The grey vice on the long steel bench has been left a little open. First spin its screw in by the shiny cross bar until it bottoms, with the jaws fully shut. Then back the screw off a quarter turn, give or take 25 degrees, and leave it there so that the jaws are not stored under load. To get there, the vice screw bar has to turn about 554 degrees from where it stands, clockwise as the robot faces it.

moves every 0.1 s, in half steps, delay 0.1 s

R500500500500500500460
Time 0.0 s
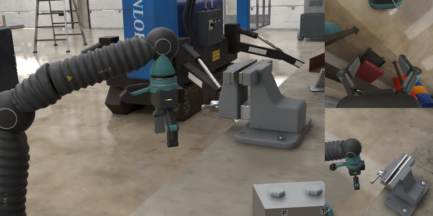C516 R497588501500600500471500596096e407565494

R504494502501504492460
R510482505497508479460
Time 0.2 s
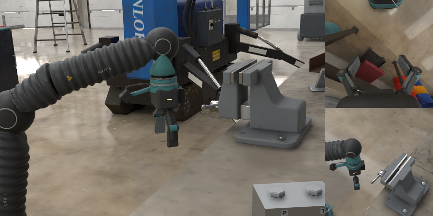C516 R497588501501600500472500596096e407565494

R512474505497512469460
R515472505496514464460
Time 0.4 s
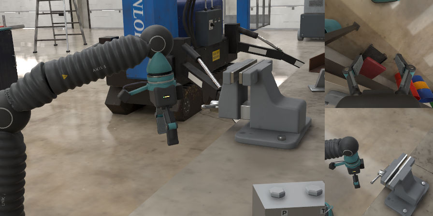C516 R498585502510599499475504597074e405564494

R517472504497514463460
R517472504497514463460
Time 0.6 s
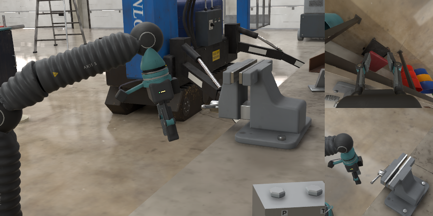C516 R500583502523597496481508598039e400564494

R517472504497514463469
R517472504496514461500
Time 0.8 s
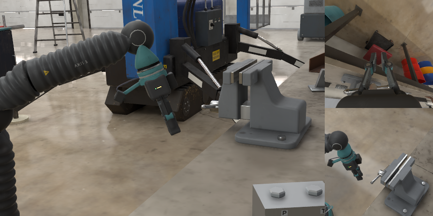C516 R502580503535593494488511599002e395563494

R517472501496514461500
R518472503497512463500
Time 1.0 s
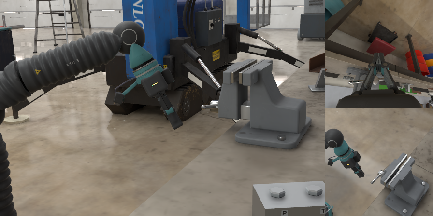C516 R504577503547587490495514599000e390563493

R520472501496512464500
R518474500497514466500
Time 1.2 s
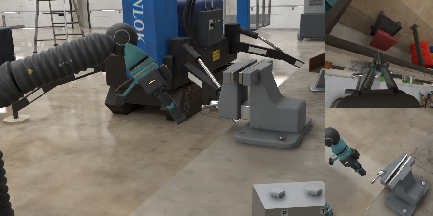C516 R506574503558580487501515599000e386563492

R513480500499510474500
R506490500500504487500
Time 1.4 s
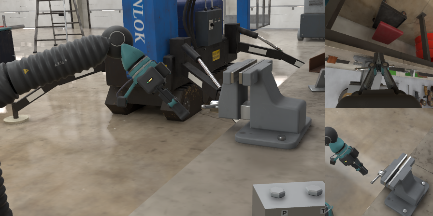C516 R508571503566573483508516598000e383563491

hold
hold
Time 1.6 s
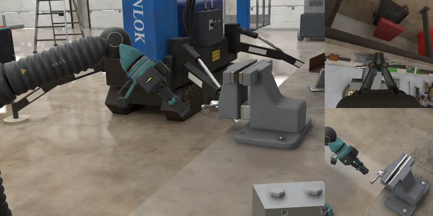C516 R508571503568571482509516598000e381563491

R502498499499500498500
R506490498498506486500
R513480497498510473500
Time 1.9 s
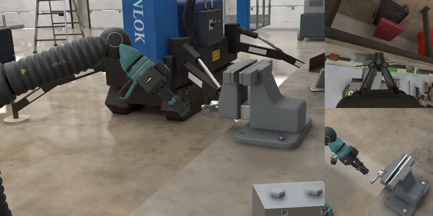C516 R508570503569570482509516598000e381564490

R516472497497512466500
R520472496496514464500
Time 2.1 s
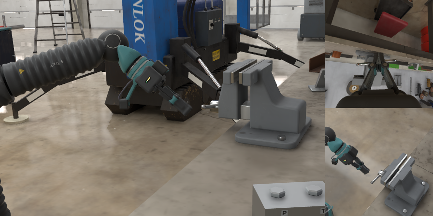C516 R510568503574563479515516598000e379564490

R519474494496514464500
R520474493496514464500
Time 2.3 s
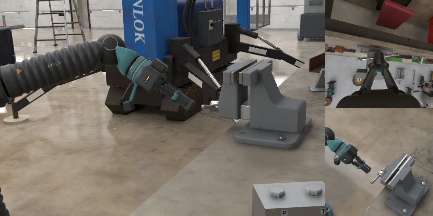C516 R512565502581553474522515596000e378564489

R521474490497514463500
R522476492497514463500
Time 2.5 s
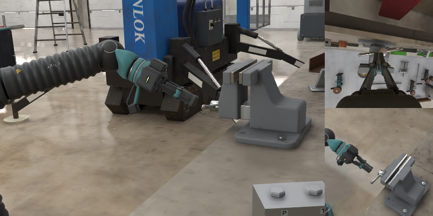C516 R514563502585542469528513595000e377564488

R521478490496514464500
R524480488496514464500
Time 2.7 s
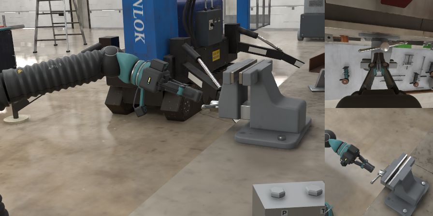C516 R516560501588530464535510593000e377564488

R524482485497514463500
R523488480497512466500
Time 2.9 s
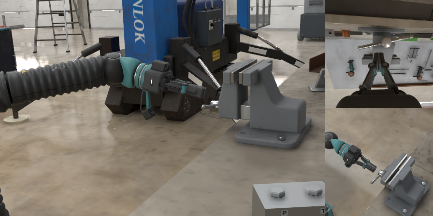C516 R519558499589518459541507591000e378564488

R519498470498508476500
R514510461498506486500
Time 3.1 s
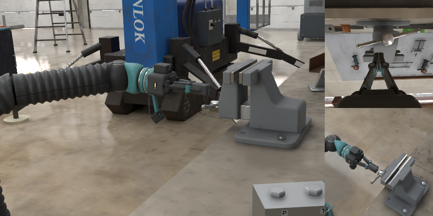C516 R521556498589506455545502589000e380564489

R502526459
R491542465
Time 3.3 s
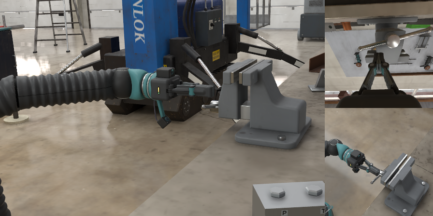C516 R523557494588501453547500588000e381564490

R488556476
R495574488
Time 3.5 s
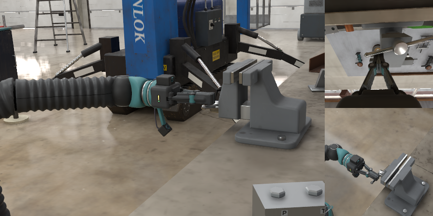C516 R522561490588499453547500588000e378564489

R508586509
R520590533
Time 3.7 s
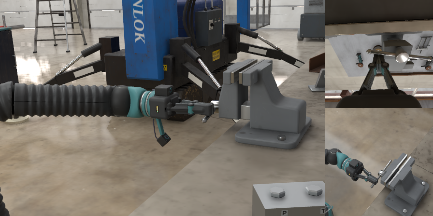C516 R521568489588499453547499588000e378564489

R535574559
R545544577
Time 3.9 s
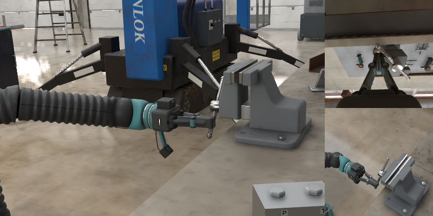C516 R523577491588499452548499588000e381564490

R548506583
R548476583
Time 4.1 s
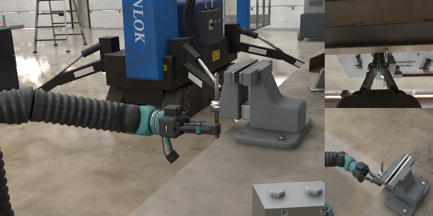C516 R527581498588499452548499588000e388563492

R539442570
R525418547
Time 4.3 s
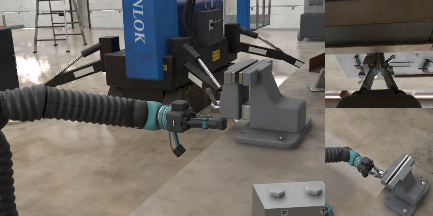C516 R532579507588500452548499588000e395563495

R506404513
R491404481
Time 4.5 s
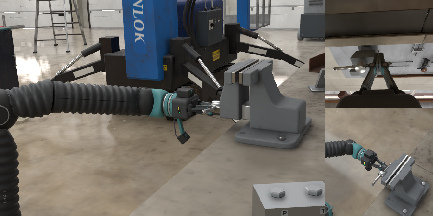C516 R535571512588500452548500588000e398564497

R473416447
R461440428
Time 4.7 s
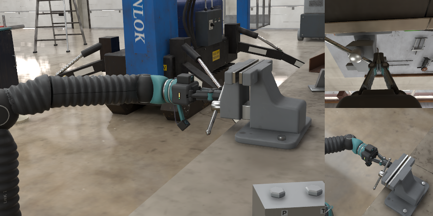C516 R534562511588501452548500588000e396563496

R455480417
R455514414
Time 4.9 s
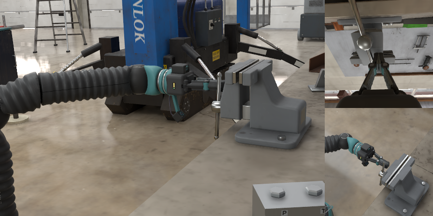C516 R531555504588500453547500588000e391563493

R460546421
R471576438
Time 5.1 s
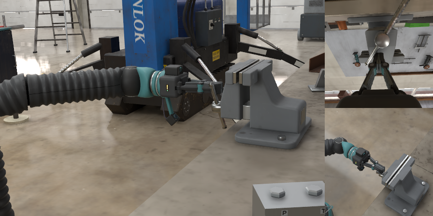C516 R526556496589500454546499589000e384563491

R489596475
R504598505
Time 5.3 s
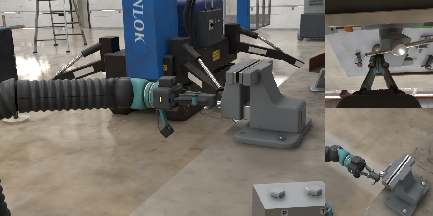C516 R523563489588499453547499588000e379564490

R524594537
R538576562
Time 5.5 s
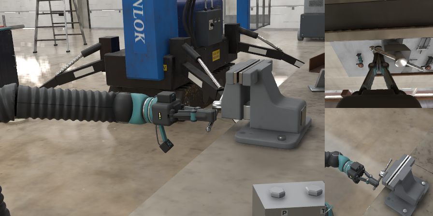C516 R523572489588498453547499588000e379564490

R545540580
R548508586
